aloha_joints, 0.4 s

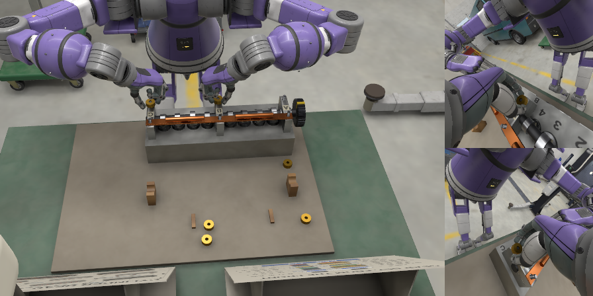R joints 122 55 -86 118 129 -76 -61, 353 -106 155, 0 0 -100, -53 85 0, 28, tips 15 26 124, 24 69 125, 7 69 125, -10 41 59. L joints 117 52 -80 119 124 -75 -51, 355 83 155, 0 0 -100, 45 89 0, 18, tips 15 -31 124, 24 -65 126, 6 -62 125, -10 -40 64. Torso joints 431. Base. Camera 1259 5 1001, -65 7 -76, 9 100 1
[2.045, 0.909, -1.405, 2.076, 2.163, -1.302, -0.891, 0.19, 0.015, -0.031, 0.124, 0.024, -0.065, 0.126, 0.006, -0.062, 0.125, -0.010, -0.040, 0.064, 2.126, 0.954, -1.505, 2.061, 2.245, -1.332, -1.056, 0.29, 0.015, 0.026, 0.124, 0.024, 0.069, 0.125, 0.007, 0.069, 0.125, -0.010, 0.041, 0.059, 0.431, 0.000, 0.000, 0.000]

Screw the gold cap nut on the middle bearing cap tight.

[2.044, 0.601, -1.402, 1.828, 2.281, -1.801, -1.607, 0.04, 0.015, -0.032, 0.124, 0.024, -0.064, 0.126, 0.006, -0.061, 0.125, -0.010, -0.040, 0.064, 2.128, 0.641, -1.507, 1.853, 2.316, -1.809, -1.734, 0.19, 0.015, 0.031, 0.124, 0.023, 0.064, 0.125, 0.007, 0.064, 0.125, -0.010, 0.040, 0.066, 0.428, 0.000, 0.000, 0.000]
